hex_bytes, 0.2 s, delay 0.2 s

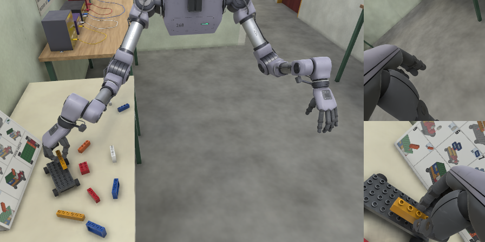R -470 767 739, -3 100 -3, -82 -4 -57, 10, tips 15 32 124, 21 57 126, 5 57 125, -12 43 56, -28 40 51. L 547 712 892, 0 100 0, -14 0 99, 96, tips 15 12 123, 26 -105 124, 5 -106 125, -16 -106 122, -40 -102 103. Base. Camera 846, 0 62 78, 100 0 0

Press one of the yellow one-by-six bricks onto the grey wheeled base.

7FE7F88237ED805801FFF800800800800800800800800800800800800800800800800800800800800800000800800800800800800800800800800800800800800800800800800
